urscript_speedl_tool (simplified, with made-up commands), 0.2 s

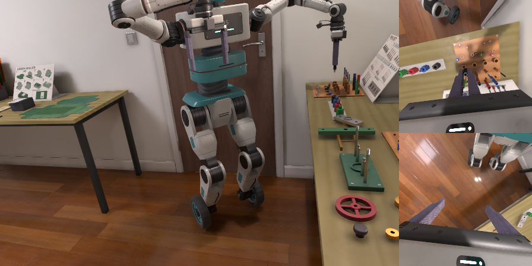R 14 188 1109, 0 100 0, 91 0 42, 128. L 683 345 1565, 0 100 0, 34 0 94, 12. Base. Camera 1264, -5 39 92, 99 13 0

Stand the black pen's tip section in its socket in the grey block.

right: speedl(in_tool([0.000, 0.000, 0.000, 0.00, 0.00, 0.00]), a=5)
right: rq_move(0)
left: speedl(in_tool([0.001, -0.230, 0.002, -0.02, -0.01, -0.08]), a=5)
left: rq_move(255)
set_base([0.000, 0.000, 0.00])
